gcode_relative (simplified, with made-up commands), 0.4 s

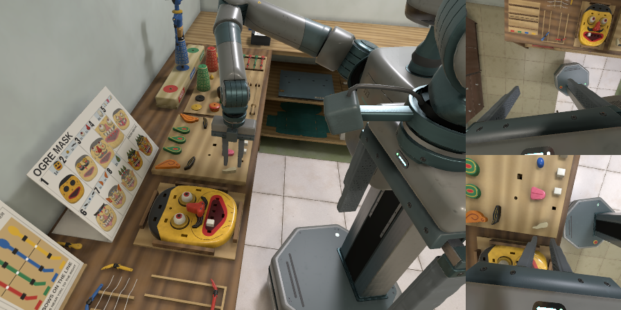R 471 -123 81, 1 0 -100, -97 26 0, 34. L 376 435 469, 0 0 -100, 0 -100 0, 128. Base. Camera 564 604 795, -9 -73 -68, -99 11 2

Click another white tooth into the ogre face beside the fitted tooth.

T1 G91 G1 X-34.0 Y-77.0 Z-16.1
